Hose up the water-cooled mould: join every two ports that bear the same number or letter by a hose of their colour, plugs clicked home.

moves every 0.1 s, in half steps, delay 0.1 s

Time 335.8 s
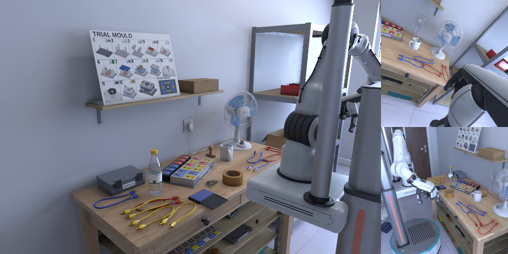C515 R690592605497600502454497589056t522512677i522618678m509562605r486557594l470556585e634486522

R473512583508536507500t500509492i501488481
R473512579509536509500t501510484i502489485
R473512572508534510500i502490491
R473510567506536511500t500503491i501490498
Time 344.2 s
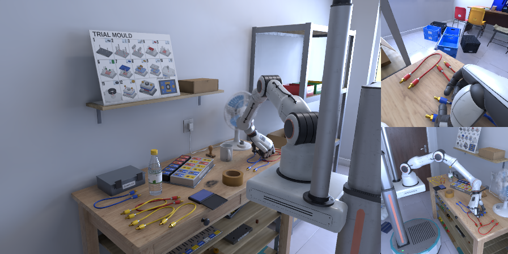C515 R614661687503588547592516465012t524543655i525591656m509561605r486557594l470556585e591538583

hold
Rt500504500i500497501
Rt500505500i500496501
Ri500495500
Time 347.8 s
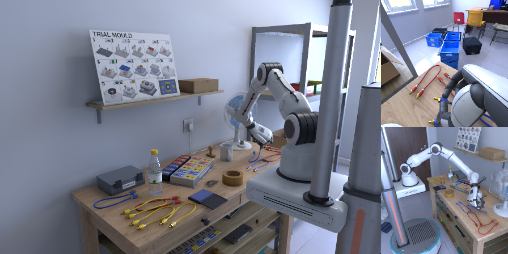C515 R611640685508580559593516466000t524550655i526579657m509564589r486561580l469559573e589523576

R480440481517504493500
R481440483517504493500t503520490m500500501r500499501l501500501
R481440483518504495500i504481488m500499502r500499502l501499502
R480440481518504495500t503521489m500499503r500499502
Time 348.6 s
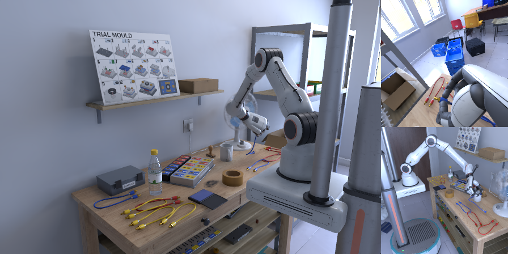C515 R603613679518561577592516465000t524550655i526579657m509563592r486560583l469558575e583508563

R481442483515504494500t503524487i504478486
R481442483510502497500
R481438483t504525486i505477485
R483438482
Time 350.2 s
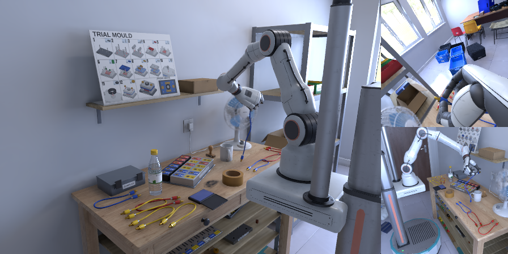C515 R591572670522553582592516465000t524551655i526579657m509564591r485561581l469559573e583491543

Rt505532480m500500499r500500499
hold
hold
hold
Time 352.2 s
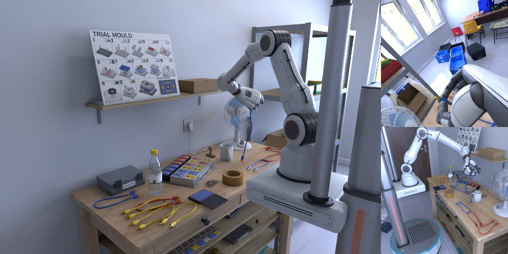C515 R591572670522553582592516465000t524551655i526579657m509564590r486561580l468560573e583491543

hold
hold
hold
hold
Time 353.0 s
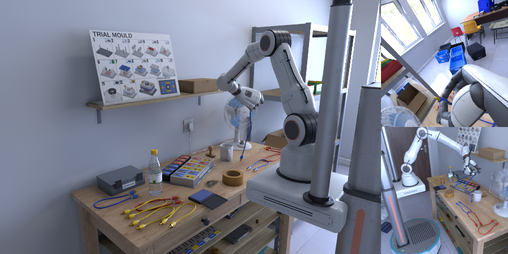C515 R591572670522553582592516465000t524551655i526579657m509564590r486561580l468560573e583491543

hold
hold
hold
hold
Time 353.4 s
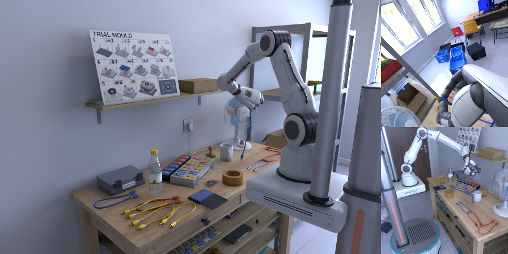C515 R591572670522553582592516465000t524551655i526579657m509564590r486561580l468560573e583491543

hold
hold
hold
hold
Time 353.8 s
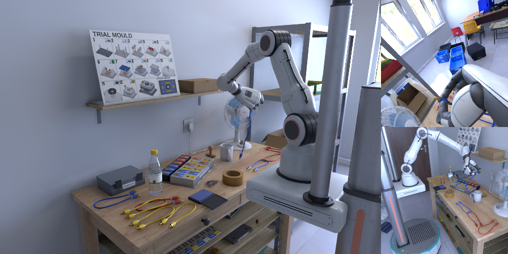C515 R591572670522553582592516465000t524551655i526579657m509564590r486561580l468560573e583491543

hold
hold
hold
hold
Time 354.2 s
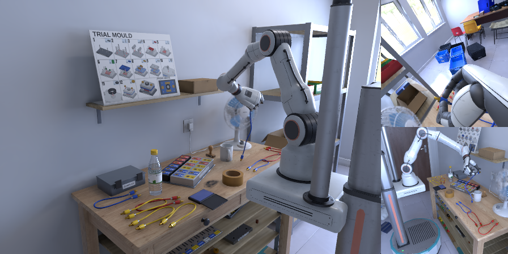C515 R591572670522553582592516465000t524551655i526579657m509564590r486561580l468560573e583491543

hold
hold
hold
hold
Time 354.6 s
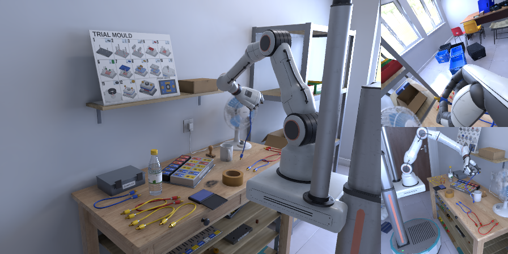C515 R591572670522553582592516465000t524551655i526579657m509564590r486561580l468560573e583491543

hold
Rt506533479m500500499r500501499
hold
hold
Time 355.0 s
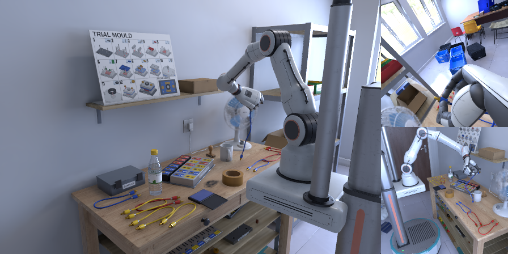C515 R591572670522553582592516465000t524551656i526579657m509564589r486562579l469560572e583491543

hold
hold
hold
hold
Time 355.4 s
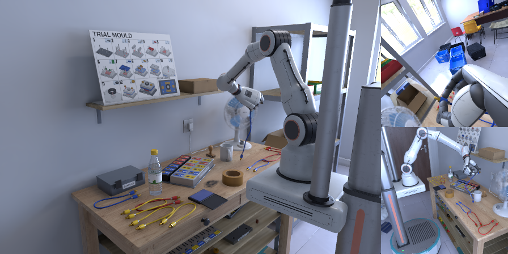C515 R591572670522553582592516465000t524551656i526579657m509564589r486562579l469560572e583491543

hold
hold
R510478492504496491500
R518462488508492482500
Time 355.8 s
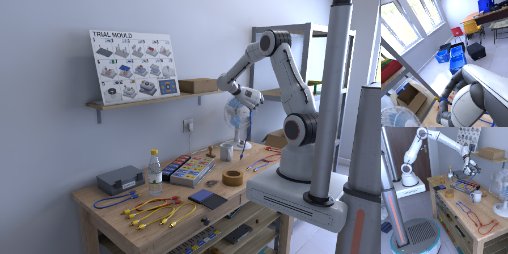C515 R591572670522553582592516465000t524551656i526579657m509564589r486562579l469560572e583491543

R525472484512486475500
R526494481512482473500
R522510481512480473500
R514516481511478474500
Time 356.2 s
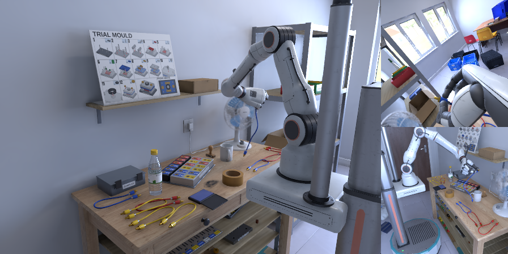C515 R596567667521542588597500477000t524551656i526579657m509564589r486562579l469560572e585488538

R509522479510474476500
R505528477507472480500
R502534474505470484500
R500538475503468485500
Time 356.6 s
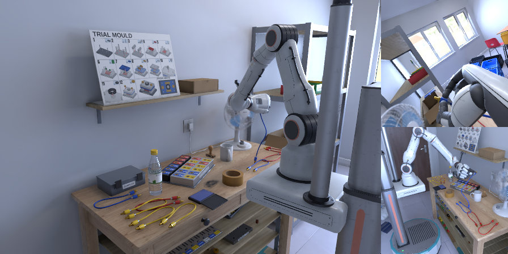C515 R596572664508534594599484497000t524551656i526579657m509564589r486562579l469560572e587487536

R495540475499466485500
R496540480496466484500
R502530492497470481500
R511520503496472477500
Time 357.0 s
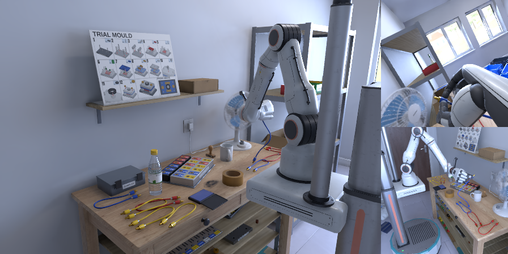C515 R594582659488535593593472522000t524551656i526579657m509564589r486562579l469560572e590486536

R512512509495474475500
R514512508495476475500
R514512508497474474500
R510510506497474474500
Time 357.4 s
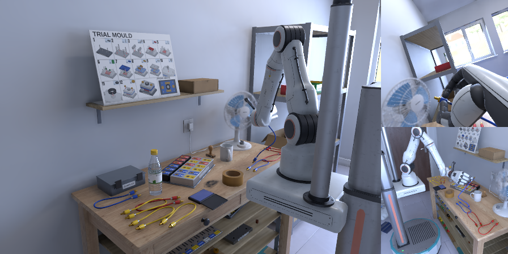C515 R596586661477541588580457541000t524551656i526579657m509564589r486562579l469560572e595487540

R504506503497474474500
R498500501498472476500
R489496497499470478500
R480492493501470481500
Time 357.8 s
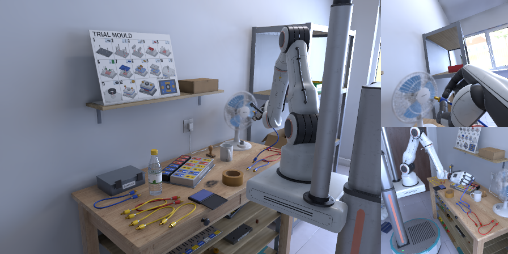C515 R595588661467548581560445557000t524551656i526579657m509564589r486562579l469560572e600488541

R469488490500468484500
R458486486501466486500
R451484481502464487500
R442482477500464488500
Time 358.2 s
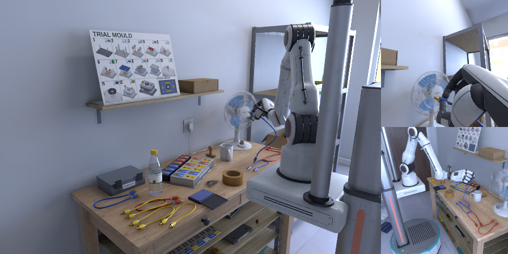C515 R586586658455553572538438569000t524551656i526579657m509564589r486562579l469560572e604487539

R437480473500464491500
R433482469500464491500
R429482466499464489500
R426482461499462489500
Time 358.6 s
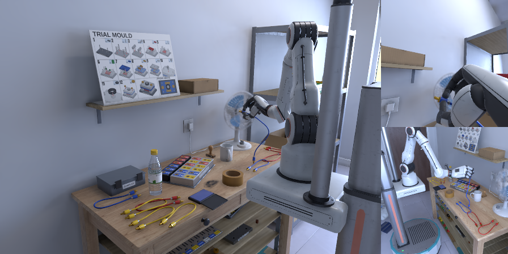C515 R571583651442557558513437576000t524551656i526579657m509564589r486562579l469560572e605485534

R426480456499464489500
R427484454497464490500
R426484449498464488500
R427484446497464486500
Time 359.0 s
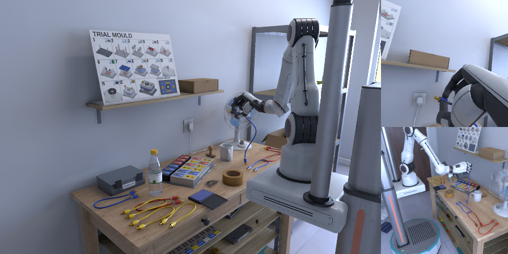C515 R555581641434564539487438577000t524551656i526579657m509564589r486562579l469560572e604482529

R428482444499466485500
R431484442500466484500
R434486438500466484500
R437488436502466483500
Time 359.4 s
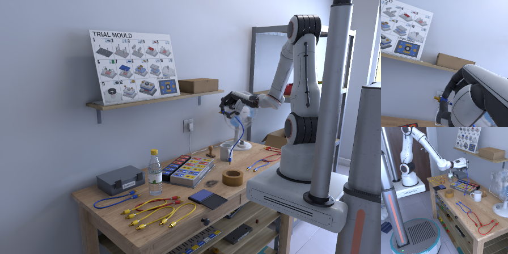C515 R540579627434572522460442571000t524551656i526579657m509564589r486562579l469560572e602480522

R442490436503468480500
R447492438505470479500
R453494439507470480500
R457496439509470479500
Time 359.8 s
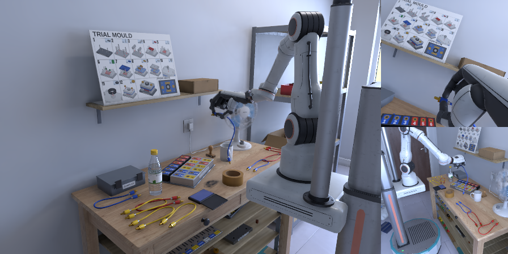C515 R528579612443581509436449558000t524551656i526579657m509564589r486562579l469560572e601479514

R464498442509472479500
R467496445512472480500
R472496454515472482500
R475496459520474482500
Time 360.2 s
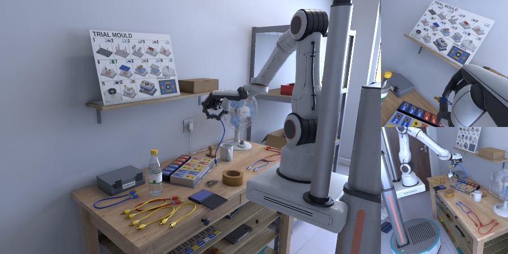C515 R521579600455589506418457538000t524551656i526579657m509564589r486562579l469560572e600478508

R480494468521476484500
R484492475521478488500
R491494487514486492500
Rt506531480i506473482
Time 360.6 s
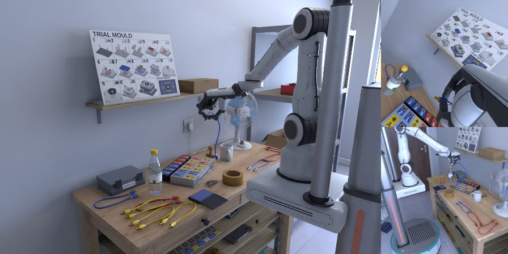C515 R517579594464592513409462517000t524551656i526579657m509564589r486562579l469560572e601477503

Rt505528483i504476485m500501498r500501498l500501499
Rt504524485i504480488m500501497r499501497l500501497
Rt503519488i503484491m500501497
Rt502517490i502486493m500500499l501500500
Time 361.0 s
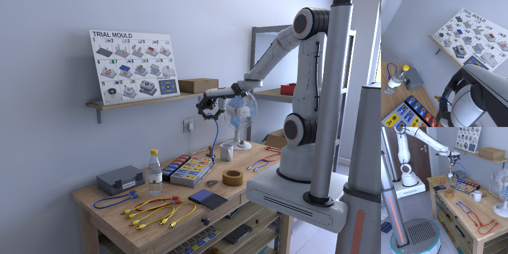C515 R517579594464592513409462516000t525551656i526579657m509565586r485562577l468561570e601477503

R500500500m500500502r500500501
hold
R501500502
Rm500499501r500500501l501499501
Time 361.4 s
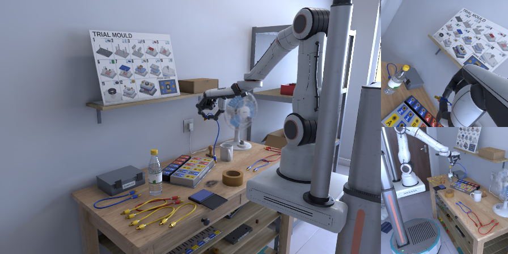C515 R517579594464592513409462516000t525551655i526579657m509565588r485562578l468561571e601477503

hold
hold
R493496492511490496500
R488492486525480491500
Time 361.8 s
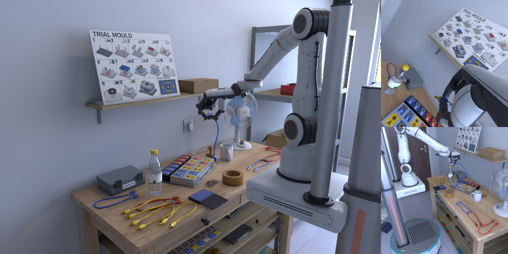C515 R517579594464592514409463515000t525551655i526579657m509564588r486562579l469560572e601477503

R487490484528476489500
R488490486528478489500t503520489i504483491
R489492492528478489500t502518490i503485492
R489492492526478490500t502521488i500481489
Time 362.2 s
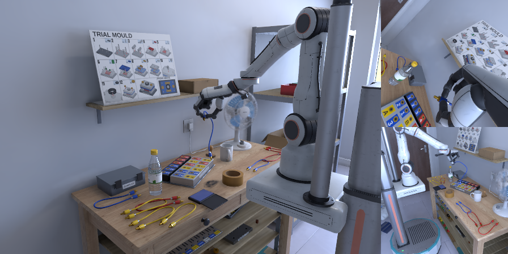C515 R514577592469590530405471488000t525551655i533579658m509564588r486562579l469560572e603477500

R491494496526478490500t504524486i497478486
R491494496527478492500t507526484i502475483
R492494498527478492500t507529482i502472480
R491498500527478492500t509531479i506469476
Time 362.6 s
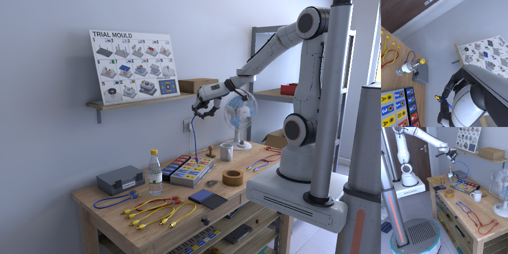C515 R512576592469586541407481470000t522552655i526581660m509564588r486562579l469560572e603477498

R492502502528478494500
R493510504527480494500t508531480
R493522504522482495500
R494536506518486495500
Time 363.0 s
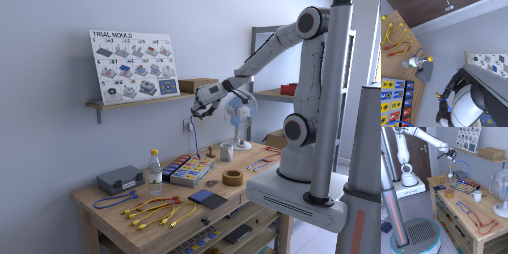C515 R510577594466578553412494453000t526551655i525581659m509564588r486562579l469560572e603477499

R498540505510492497500
R501534502504498500500
R502518499t504530481i507470478
Rt503527484i506474481m500501499r500500498l500501499
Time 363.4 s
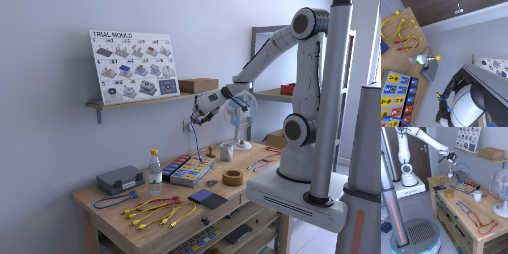C515 R509585595465575556415499448000t526551655i525581659m509564588r486562579l469560572e600478503

R502498499t503523487i505477485
Rt502518490i504481488m500501499
Rt502516491i504484489
Rm500500501r500500501l501499501
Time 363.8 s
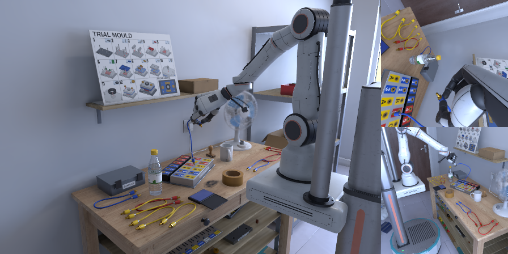C515 R509585595464574556415499448001t526551656i526581659m509565587r486562578l468561571e600478503

Ri502484490m500499501
hold
hold
hold
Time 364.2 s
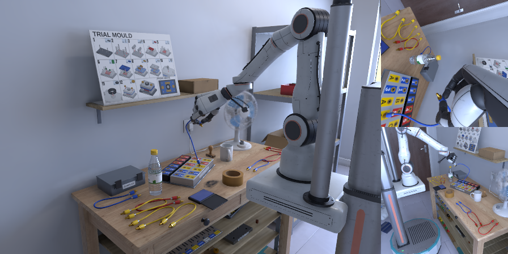C515 R509585595464575556415499448000t526554654i526577656m509564588r486562579l468560571e600478504

Rt500511496i502488494m500500501l501500501
Rt501514494i503486492
Rt498497503i498501502m500498517r500495515l502496513
Rt498501503i496501502
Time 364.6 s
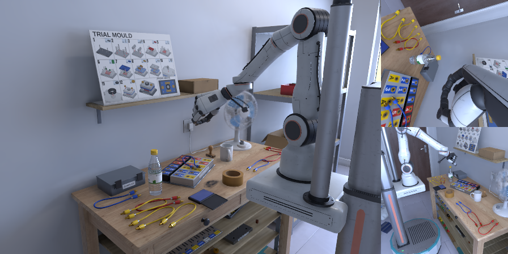C515 R509585595464574556415499448000t526558652i529573655m509564590r486561580l469559572e600478503

hold
Rt500505498i501494497m499500502r500500502l500500502
R503500501t501510494i502488493m500500495r500500496l501500496
R502508512t501506497i502492496l501501496
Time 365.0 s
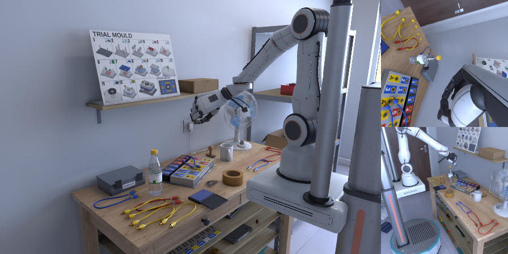C515 R509585595464574556415499448000t525558655i526574657m509561604r486557593l470556584e600478503

R500514521t500500499i501498499m500500495r500500496l501501496
R499510514m500500496r500500496l501501496
Ri500499499m500500496r500501496l500500497
Rt500501499m500501497l500501498
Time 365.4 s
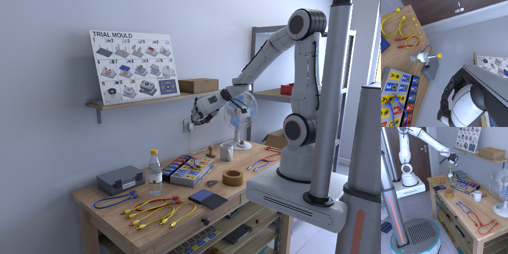C515 R509587598464575556415498448000t525556654i527574657m509562597r486557587l471557578e599478507

R509498495i500499499
R537494480496500505500t500496500i500504500m500500502r500501502l500500502
R555484463491502509500t500489501i499513500m500498505r500500503
R534464458486506517500t500486501i498517500m500498506l500499502
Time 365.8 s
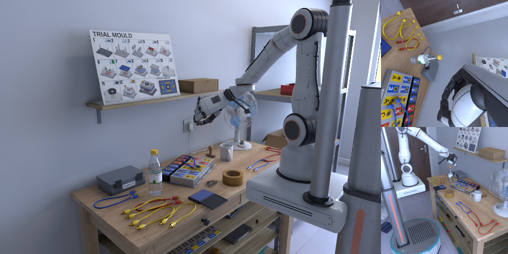C515 R514586594463575555415495448000t525554654i527577657m509562597r486558587l470557578e600478504

R502452462480510522500i498513500m500500508r500500503l500499502
R486452474476514522500r500500503l500500502
R485462485472516520500i499501500r500500503l500500502
R496482502470514512500r499500503l500500502
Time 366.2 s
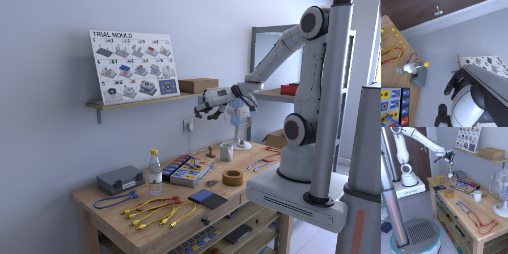C515 R514576586455577546412472460014t524542655i525592657m509561606r486557591l469556581e605478494

R507502517467512507500t500501500i500499500r499500503l500500502
R502520524465508503500l501500502
R492532527464506501500m499500500r500500501
R485544527463502500500l501499501
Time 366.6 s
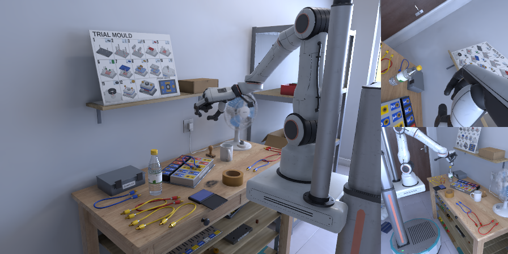C515 R514578589455584530411462474013t524542655i525592657m509561606r486557594l470556584e602477501

R484550525463500500500
R486556519465498499500
R488562511464498497500
R491566505464496497500
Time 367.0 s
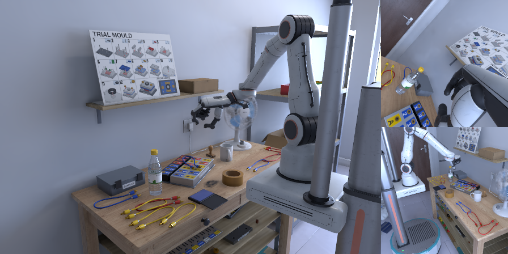C515 R511591593457590505411458484013t524542655i525592657m508561606r486557594l470555584e595480521

R494570501465496499500
R496570497467496498500
R500570491464494497500
R502568487467494498500
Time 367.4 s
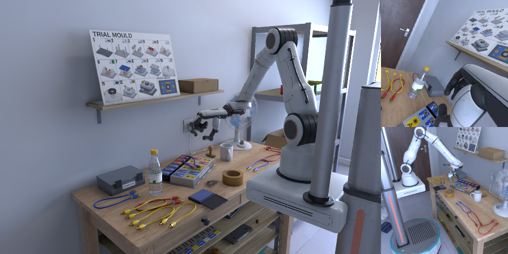C515 R509606591459589479410457493013t524542655i525592657m508561606r486557594l470555584e588489541

R505570484467494498500
R506568478466492496500
R507570476466490496500
R507570476468488495500
